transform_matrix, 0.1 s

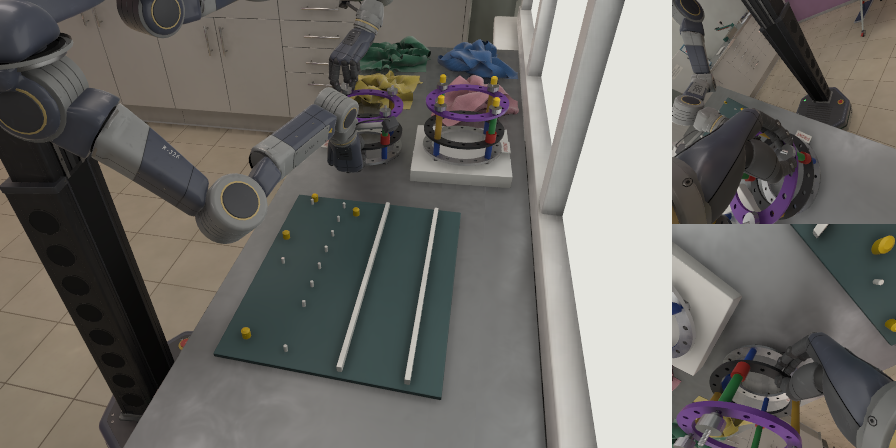R 496 211 52, 12 94 -31, -3 -30 -95, 0, tips 15 39 123, 24 54 125, 6 53 126, -10 43 56, -22 42 51. L 458 360 136, 1 0 -100, 68 73 1, 19, tips 16 -28 124, 24 -61 125, 6 -63 125, -10 -42 59, -21 -41 53. Base. Camera 548 -823 641, -9 78 -62, 100 8 -4
right matrix: 0.992 -0.035 0.118 0.496 -0.123 -0.305 0.944 0.211 0.003 -0.952 -0.307 0.052; gripper: 0.000; thumb: 0.015 0.039 0.123; index: 0.024 0.054 0.125; middle: 0.006 0.053 0.126; ring: -0.010 0.043 0.056; little: -0.022 0.042 0.051
left matrix: -0.730 0.683 0.011 0.458 0.683 0.730 -0.001 0.360 -0.009 0.007 -1.000 0.136; gripper: 0.019; thumb: 0.016 -0.028 0.124; index: 0.024 -0.061 0.125; middle: 0.006 -0.063 0.125; ring: -0.010 -0.042 0.059; little: -0.021 -0.041 0.053
base: 0.000 0.000 0.000

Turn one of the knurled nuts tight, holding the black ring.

right matrix: 0.993 -0.038 0.116 0.495 -0.122 -0.308 0.943 0.211 0.000 -0.951 -0.311 0.052; thumb: 0.017 0.065 0.112; index: 0.022 0.045 0.121; middle: 0.004 0.028 0.107
left matrix: -0.673 0.739 0.003 0.459 0.739 0.673 0.000 0.358 -0.002 0.002 -1.000 0.138; gripper: 0.004; thumb: 0.014 -0.034 0.123; index: 0.023 -0.057 0.124; middle: 0.006 -0.061 0.124
